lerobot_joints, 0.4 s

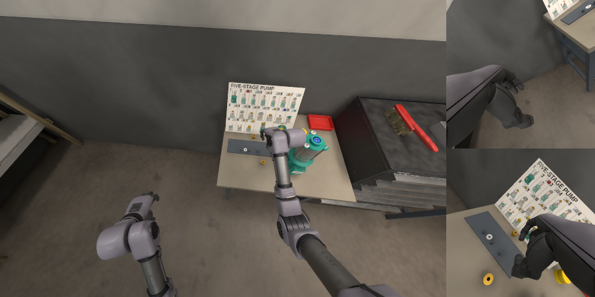R joints 23 4 94 8 -80 -4, 594 -287 908, -1 1 -100, 100 9 -1, 17, tips 15 24 109, 23 69 110, 5 44 74, -11 40 66, -27 38 59. L joints -15 -8 140 -7 -88 -9, 346 262 915, -1 6 -100, -100 2 1, 59, tips 15 -10 125, 24 -84 126, 5 -84 125, -14 -85 122, -36 -84 109. Torso joints 478. Base. Camera 225 -9 1574, 48 -7 -87, -14 -99 0
{"right_j1.pos": 22.9, "right_j2.pos": 4.5, "right_j3.pos": 93.6, "right_j4.pos": 8.1, "right_j5.pos": -80.3, "right_j6.pos": -4.3, "right_grip.pos": 18, "right_thumb_x.pos": 15.1, "right_thumb_y.pos": 24.3, "right_thumb_z.pos": 108.6, "right_index_x.pos": 22.9, "right_index_y.pos": 69.2, "right_index_z.pos": 110.1, "right_middle_x.pos": 5.0, "right_middle_y.pos": 43.8, "right_middle_z.pos": 73.7, "right_ring_x.pos": -11.3, "right_ring_y.pos": 39.9, "right_ring_z.pos": 65.9, "right_little_x.pos": -27.1, "right_little_y.pos": 37.8, "right_little_z.pos": 59.4, "left_j1.pos": -14.9, "left_j2.pos": -7.9, "left_j3.pos": 140.0, "left_j4.pos": -6.9, "left_j5.pos": -88.3, "left_j6.pos": -8.9, "left_grip.pos": 62, "left_thumb_x.pos": 15.2, "left_thumb_y.pos": -9.7, "left_thumb_z.pos": 124.7, "left_index_x.pos": 23.9, "left_index_y.pos": -84.2, "left_index_z.pos": 125.8, "left_middle_x.pos": 5.0, "left_middle_y.pos": -84.1, "left_middle_z.pos": 125.1, "left_ring_x.pos": -14.2, "left_ring_y.pos": -84.8, "left_ring_z.pos": 121.6, "left_little_x.pos": -35.9, "left_little_y.pos": -84.3, "left_little_z.pos": 109.4, "t1.pos": 478.0, "forward.pos": 0.0, "left.pos": 0.0, "turn_left.pos": 0.0}

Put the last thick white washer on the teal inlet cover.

{"right_j1.pos": 25.7, "right_j2.pos": -4.0, "right_j3.pos": 75.2, "right_j4.pos": -5.7, "right_j5.pos": -64.1, "right_j6.pos": 3.4, "right_grip.pos": 18, "right_thumb_x.pos": 15.2, "right_thumb_y.pos": 24.1, "right_thumb_z.pos": 108.6, "right_index_x.pos": 22.5, "right_index_y.pos": 68.8, "right_index_z.pos": 110.1, "right_middle_x.pos": 5.0, "right_middle_y.pos": 43.6, "right_middle_z.pos": 73.4, "right_ring_x.pos": -11.4, "right_ring_y.pos": 39.6, "right_ring_z.pos": 65.7, "right_little_x.pos": -27.1, "right_little_y.pos": 37.7, "right_little_z.pos": 59.5, "left_j1.pos": -14.9, "left_j2.pos": -7.8, "left_j3.pos": 140.0, "left_j4.pos": -6.7, "left_j5.pos": -88.3, "left_j6.pos": -8.7, "left_grip.pos": 62, "left_thumb_x.pos": 15.3, "left_thumb_y.pos": -9.4, "left_thumb_z.pos": 124.7, "left_index_x.pos": 23.6, "left_index_y.pos": -84.4, "left_index_z.pos": 125.8, "left_middle_x.pos": 5.0, "left_middle_y.pos": -84.2, "left_middle_z.pos": 125.1, "left_ring_x.pos": -14.4, "left_ring_y.pos": -84.6, "left_ring_z.pos": 121.6, "left_little_x.pos": -35.5, "left_little_y.pos": -84.4, "left_little_z.pos": 109.4, "t1.pos": 478.0, "forward.pos": 0.0, "left.pos": 0.2, "turn_left.pos": 0.0}
